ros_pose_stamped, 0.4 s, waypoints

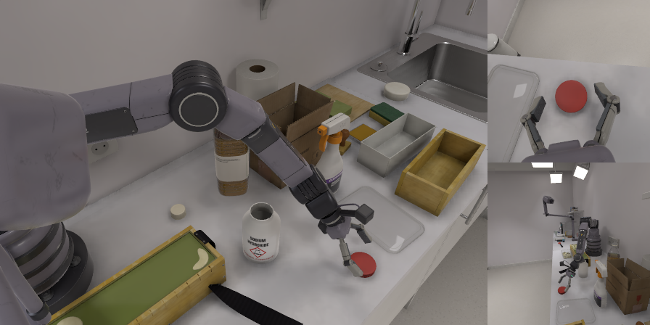R 508 -416 36, 25 -62 -74, -93 -38 0, 76. Camera 35 -593 678, 50 57 -66, 74 -67 -1
pose: {position: {x: 0.5082, y: -0.4164, z: 0.0357}, orientation: {x: 0.775, y: -0.521, z: 0.297, w: 0.198}}
gripper: {position: 0.0765}

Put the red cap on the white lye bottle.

pose: {position: {x: 0.5084, y: -0.4172, z: 0.0186}, orientation: {x: 0.775, y: -0.521, z: 0.298, w: 0.197}}
